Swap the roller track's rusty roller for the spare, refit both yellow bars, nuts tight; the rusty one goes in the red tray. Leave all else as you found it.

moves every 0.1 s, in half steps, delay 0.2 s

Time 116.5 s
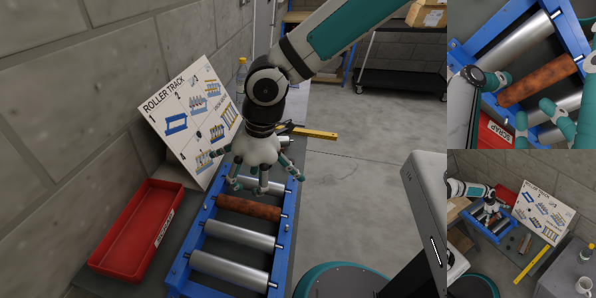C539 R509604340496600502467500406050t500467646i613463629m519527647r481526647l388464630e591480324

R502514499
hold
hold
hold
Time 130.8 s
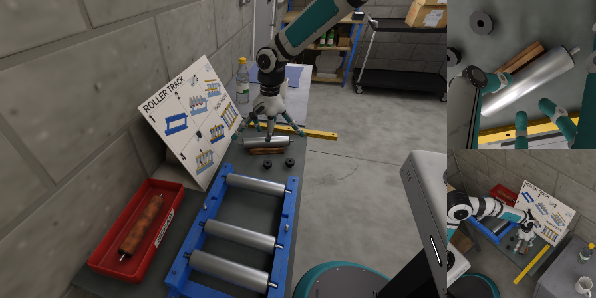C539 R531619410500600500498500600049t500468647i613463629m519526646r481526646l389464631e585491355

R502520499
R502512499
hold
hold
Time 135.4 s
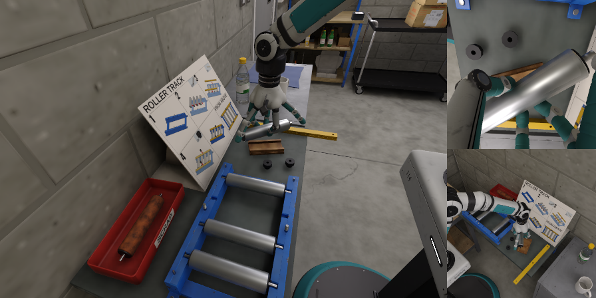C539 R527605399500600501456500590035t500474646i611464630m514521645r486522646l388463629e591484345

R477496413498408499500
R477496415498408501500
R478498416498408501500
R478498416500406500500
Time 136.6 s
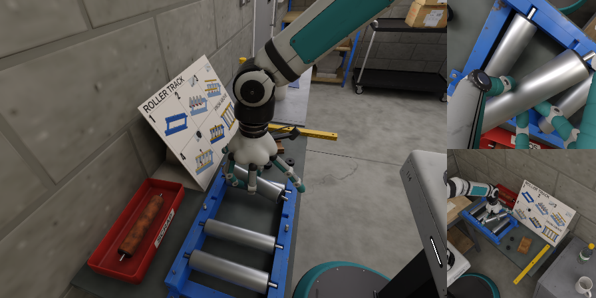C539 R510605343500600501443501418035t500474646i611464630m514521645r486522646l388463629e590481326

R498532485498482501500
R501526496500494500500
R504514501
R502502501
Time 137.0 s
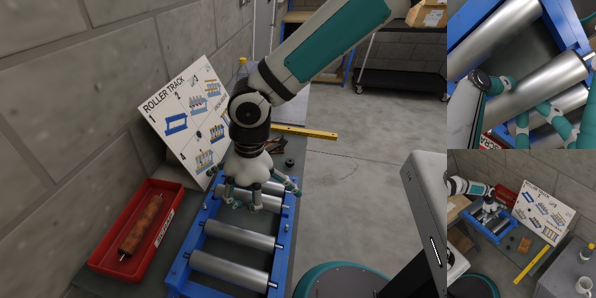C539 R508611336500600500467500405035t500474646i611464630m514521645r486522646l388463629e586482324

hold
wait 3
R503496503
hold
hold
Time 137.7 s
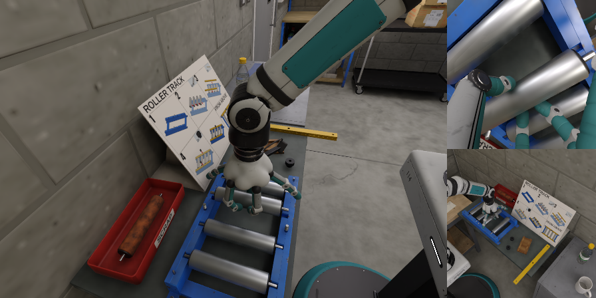C539 R508613336500600500467500405035t500474646i611464630m514521645r486522646l388463629e584483324

hold
R504508501497498495500
R504520501496498491500
R503524503
R503518503
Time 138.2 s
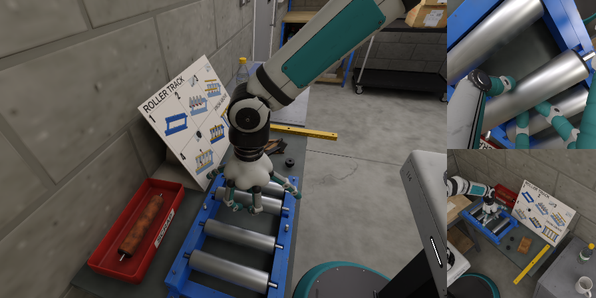C539 R509614336503600499468500405035t500474646i611464630m514521645r486522646l388463629e581484325

R501508502
R499502502
R499502502501500502500
R501504502501500504500
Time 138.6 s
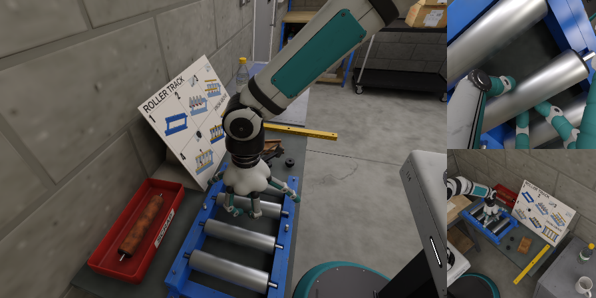C539 R509618336505600499468500405035t500474646i611464630m514521645r486522646l388463629e579485325

R502504501502500507500
R504504501502500507500
R504504501
R504502501
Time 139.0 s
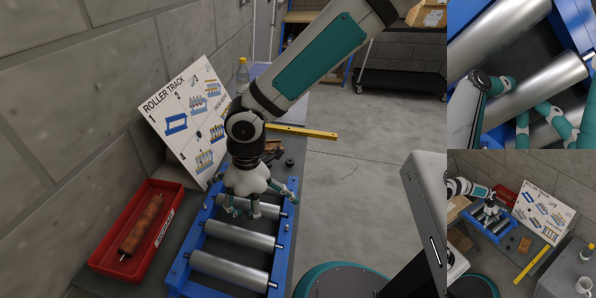C539 R508619337502600500468500405035t500474646i611464630m514521645r486522646l388463629e579485325

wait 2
R504500501t500512495m498491497r502492497
Rt500501500m500499500r500499500
Rt500499500m501500500r499500500
Rm501500500r499500500
Rt500500499m501500499r499500499
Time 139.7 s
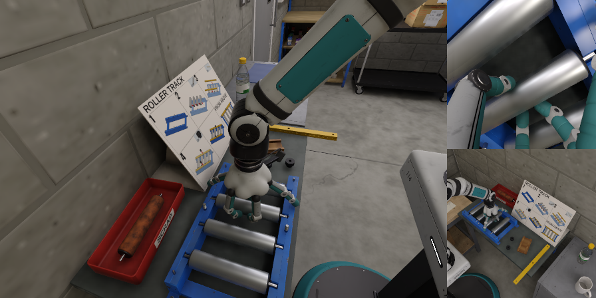C539 R508620337500600500468500405037t500473647i611464630m514522646r486522646l388463629e580485325

Rt500499499m501501499r499501499
Rt500497500m503503500r498503500
Rt500497500r498503500
R502498501r498501500
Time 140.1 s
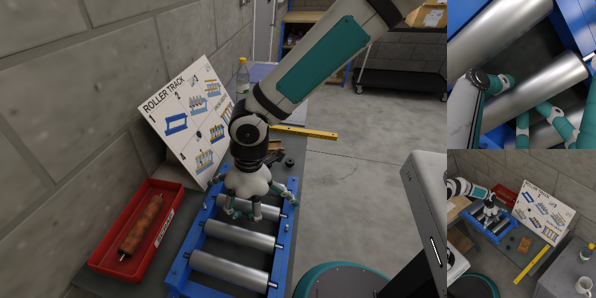C539 R508620336500600500468500405041t500471646i611464630m515524645r485524646l388463629e579485325

Ri501500500m501500501
Rm501500501r499500501l499500500
Ri501500500m501500500r499500501
R502488501m501500500
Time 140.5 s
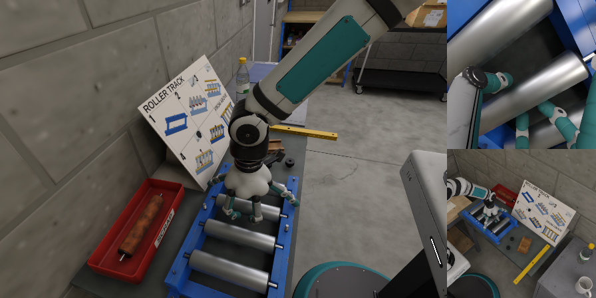C539 R508620336500600500468500405046t500468647i612464629m517526646r483525646l388463629e579485325

R502470501r499500500
R503448505499500502500
R505430512501500504500
R513430528502500509500
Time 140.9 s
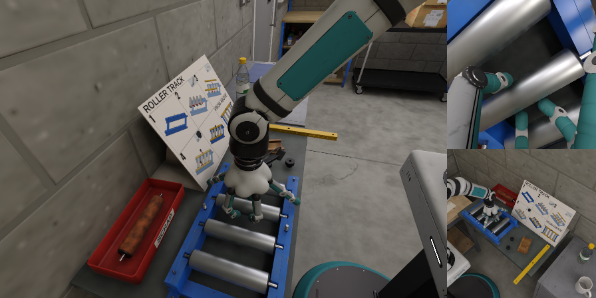C539 R508616336500600500468500405047t500468647i613464629m518526646r482526647l387463629e583483325

R521446553504500516500
R528466575506500524500
R532482591511500530500i500499500
R535492598515502531500
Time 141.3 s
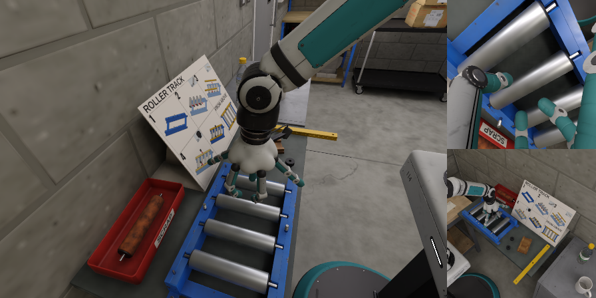C539 R511604345491600502468499405047t500468647i613464629m518526646r481526647l387463629e597478325

R536494600520502528500
R536494600522502526500
R536494598525502523500
R538496599523502516500
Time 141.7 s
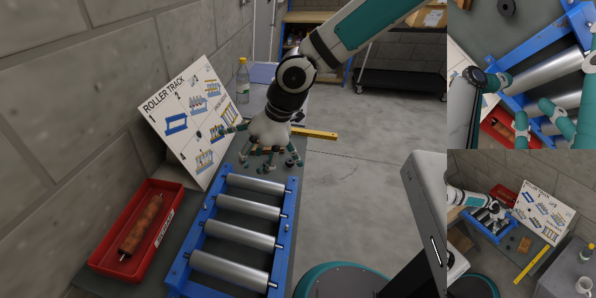C539 R516602363472595511468502405047t500468647i612463630m518526646r481526647l387463629e606476325

R541498597519502507500
R546500595513504497500
R550500594507504487500
R554502593499504479500
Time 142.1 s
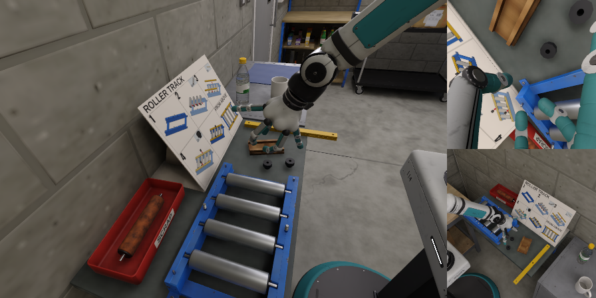C539 R525601387461588527466513407047t500468647i612463630m518526646r481526647l387463629e610476327

R559504592490504475500
R559504590485502471500
R559504590481502470500
R559504590478502472500
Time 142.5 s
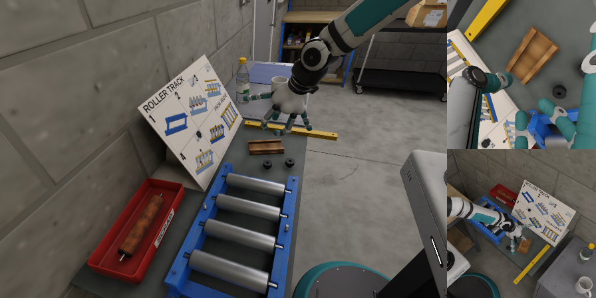C539 R537602406475594524466515407047t500468647i612463630m518526646r481526647l387463629e606478336

R561506590477500476500
R556514581478500480500
R545528565481500485500
R530544543486500490500
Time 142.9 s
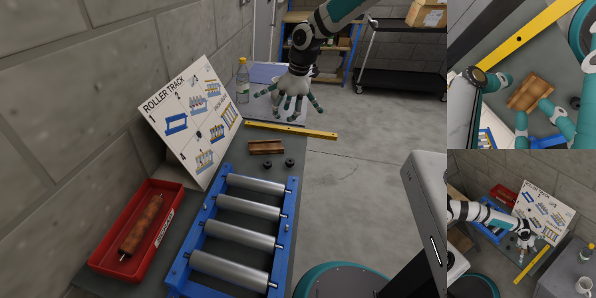C539 R549603422492599511467507406047t500468647i612463630m518526646r481526647l387463629e601482347

R517556521
R507552506501500498500
R502540499
R501524496
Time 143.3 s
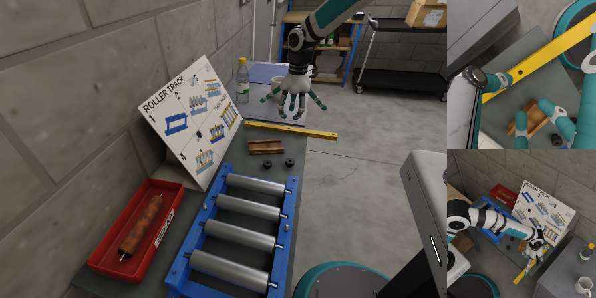C539 R556612433499600500468499405047t500468647i612463630m518526646r481526647l387463629e597489361

R501510498500500500500
R502500499
hold
hold
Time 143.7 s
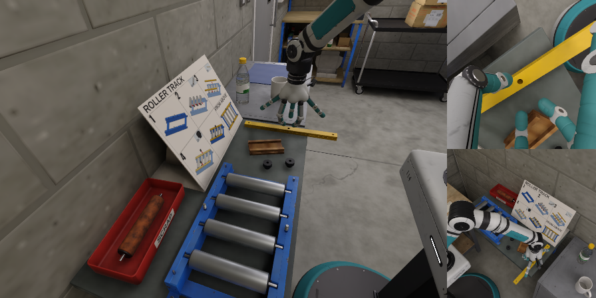C539 R556618433500600500468500405047t500468647i612463630m518526646r481526647l387463629e595491364

hold
R501498498
hold
R501498496
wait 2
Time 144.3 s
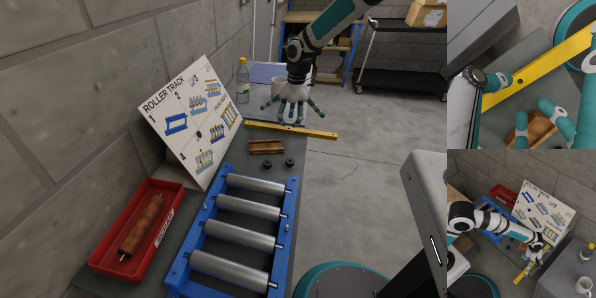C539 R556618432500600500468500405047t500468647i612463630m518526646r481526647l387463629e595491363

hold
R502512501t500503500m498497500r502497500
R504526501t500505500m498496500r503496500
R504534501m498496500r503496500
R502534499t500509496i499501500m495493497r505493497l501500501
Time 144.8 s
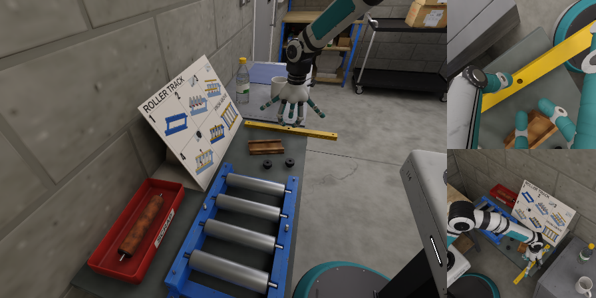C539 R556619432500600500468500405046t500469647i612463630m518525646r482525647l387463629e595492364

R502530499t500501500i501500499m499499500r501499500l500500499
R502522499
R502510499i504499496
Ri503499497l498499498
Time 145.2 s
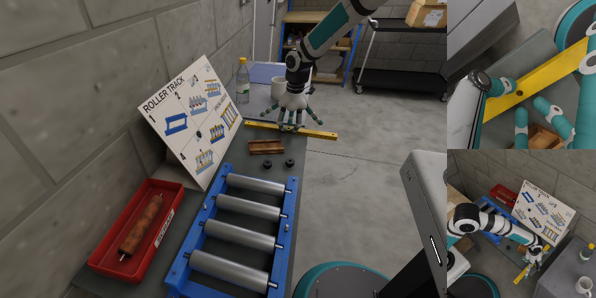C539 R556627433500600500468500405033t500476645i610464632m515520646r485520646l388464630e593495368

R501498498i503499497l498499498
hold
Rt500501500i502499498m499499500r501499500l497499497
Rt500505500m497496500r503496500
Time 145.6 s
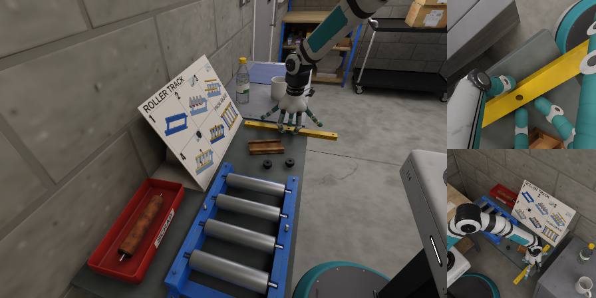C539 R556628433500600500468500405036t500474646i611464631m515521646r485521646l390464632e593495368

Rt500508500m495494500r505493500
Rt500505500i501500499m497496500r503496500
Rt500499500m497496500r503496500
Rt500505498m498497498r502496498
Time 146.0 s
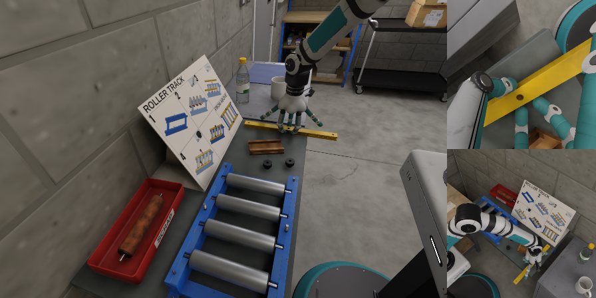C539 R556628433500600500468500405028t500478647i612463630m513518647r487518647l390464632e593495368

Rt500513494i498501501m495492495r506491495l500501500
Rt500520489i496501504m492488491r508487491l503501503
Rt500520488i494502505m492487491r509486490l505502505
Ri494502504m493486492r508485491l506502504
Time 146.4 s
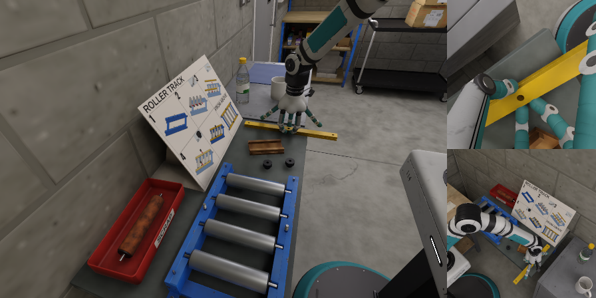C539 R556628433500600500468500405022t500480646i608465634m510516646r490516646l392465634e593496368

Ri495502504m495486493r506485492l506502504
Ri494502504
R502494499i494502504r505485492
R502484499
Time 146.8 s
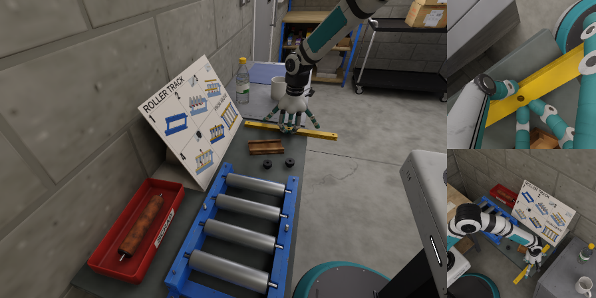C539 R556628433500600500468500405021t500480646i601467639m509516645r491516646l402469642e593496368

R502472499i495501503m496486493l497499498
R501448498
R499426498
R491418485500506500500i498501501m496485493r504484492
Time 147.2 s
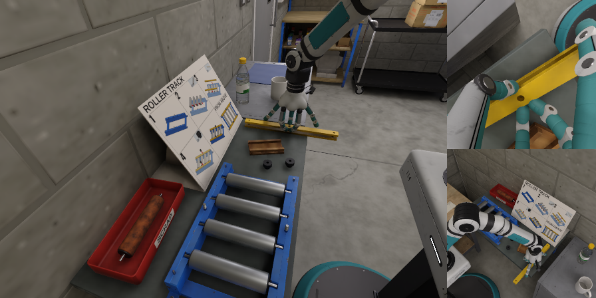C539 R556624433500600500468500405021t500480646i596469642m509516645r491516646l404469642e594494367

R481424470500514500500
R460452446500524500500
R442482423500534500500i498501501m497485492r503484492
R434496411498540499500
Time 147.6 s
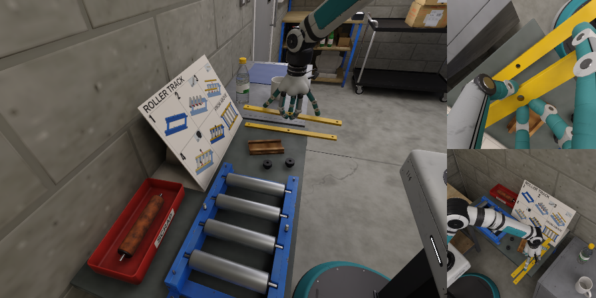C539 R552608427500600501458500409021t500480646i593470644m509515646r491515646l403469642e597487356

R432496410498542499500
R434498411500542500500
R434498411499540502500i498500500m498485493r503484492
R434498411499540502500
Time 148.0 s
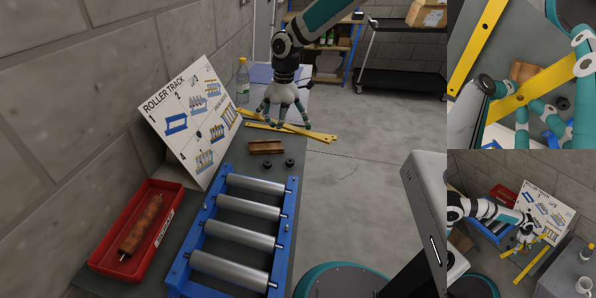C539 R538608410501600500436501423021t500480646i592470644m509515645r490515646l403469642e594485350

R434498411498542501500i498501501m499485493
R432498410498542501500
R432496412500542500500
R434496413500542500500
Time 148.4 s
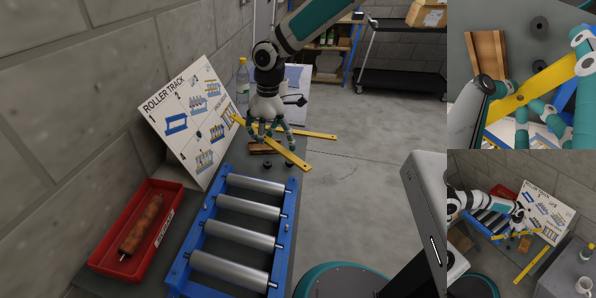C539 R522608388500600500413500450021t500480646i589471645m510515645r490515646l403469642e589484341

R434498413498542501500t500520488m499485493r501484492
R434498413498540501500
R434498413499540502500
R434498413499542502500
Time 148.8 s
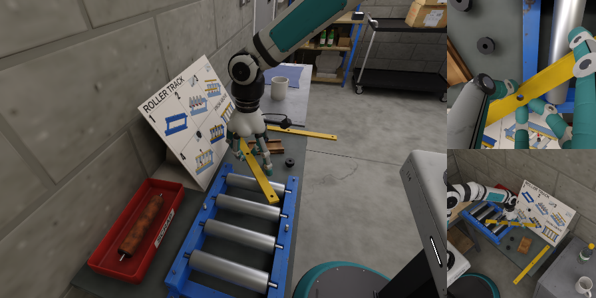C539 R507608369501600500402501479021t500479646i589471645m510515645r490514646l403469642e582486336

R436498411498542501500
R436496413498542501500
R437496415500540500500t500521488m500485493
R443498425499536502500
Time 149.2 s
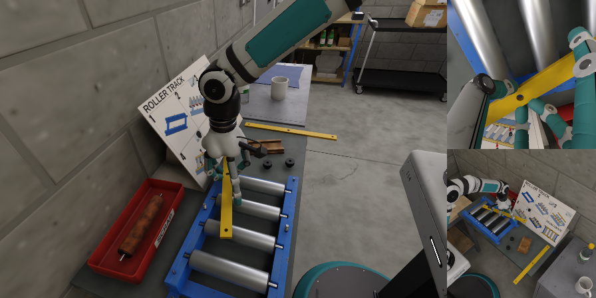C539 R494608352500600500400500506021t500479646i589471645m510514645r490514646l403469642e577488331

R454500438499530502500r500484493
R473506462498518501500
R488510482498508501500
R497508497m501485494
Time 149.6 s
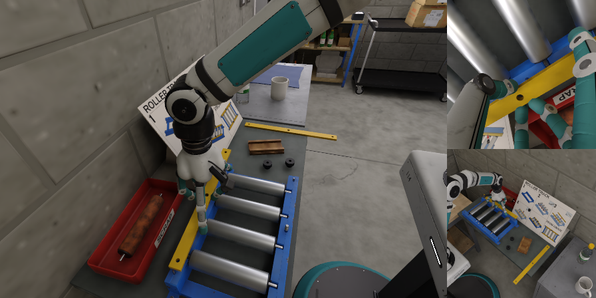C539 R482608337500600501405500530021t500479647i589471645m510514645r490514646l403468642e569492326

hold
hold
R504496501
hold
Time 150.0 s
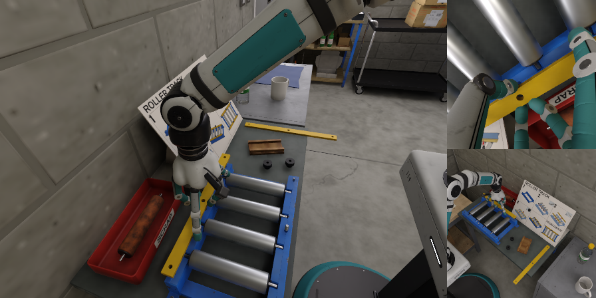C539 R481610336500600500405500532021t500479647i589471645m510514646r490514646l402468642e567493325

hold
R503496503m502485494r499484493
R505496503
hold
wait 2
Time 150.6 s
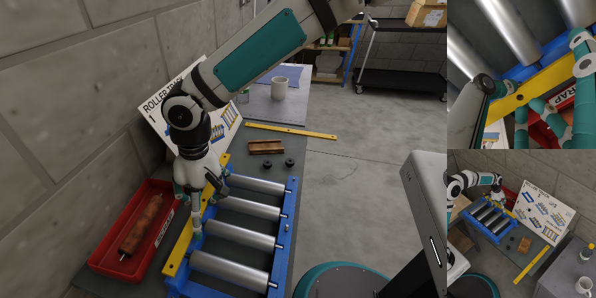C539 R481610336500600500405500532021t500479647i589471645m510514646r490514646l402468642e567493325

R501504502
R501510502
R501512502t500522487m502485494r498484493
R502510501
hold
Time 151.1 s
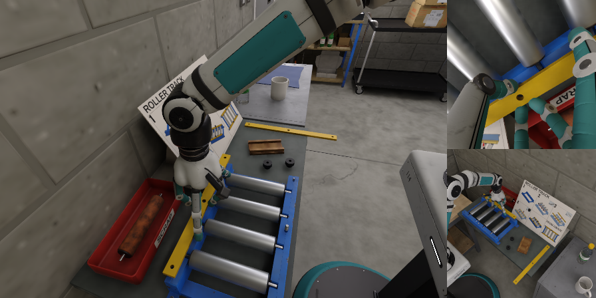C539 R481612336500600500405500532021t500479647i589471645m511514646r490514646l402468642e566494326

hold
hold
R504504501500502500500
R503510503
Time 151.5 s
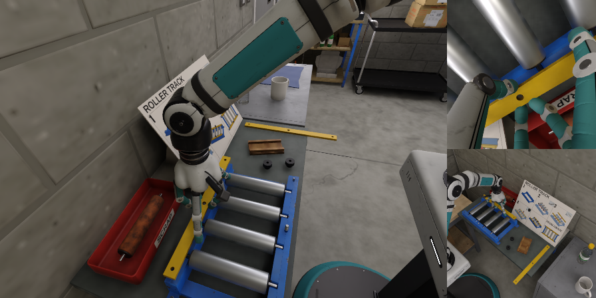C539 R481613336500600500405500532021t500479647i589471645m510514646r490514646l402468642e566494326

R501514502500502500500m503485494r497484494
R502514501
R504510501
R504502501
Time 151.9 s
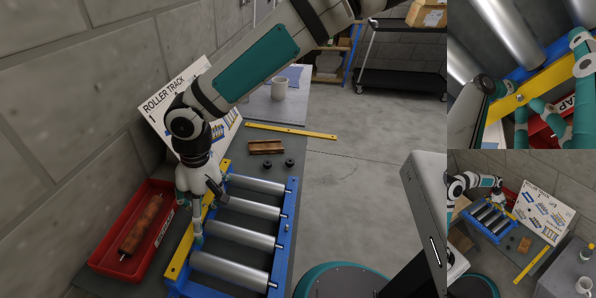C539 R481617336500600500406500533021t500479647i589471645m511514646r489514646l402468642e564496326

hold
hold
R502500501t500512494m500494498r501493497l499500499
R502502501t500499500m500499500r500499500l499500500
Rm501500500r499500500
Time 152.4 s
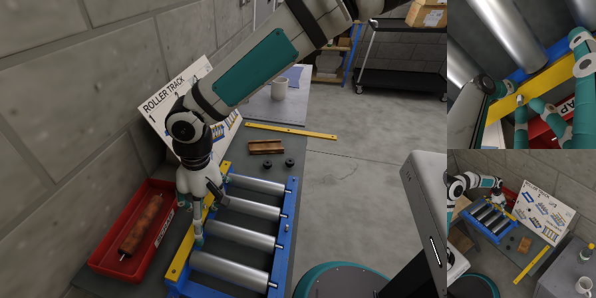C539 R481617336500600500406500533022t500479647i589471645m511514646r490515646l403469642e564496326

Rm501500500r499500500l499500499
Rt500500499m501501499r498500499
Ri502499499m502501500r498501500l497499498
Rt500496500i503499499m504504500r496505500l496499498
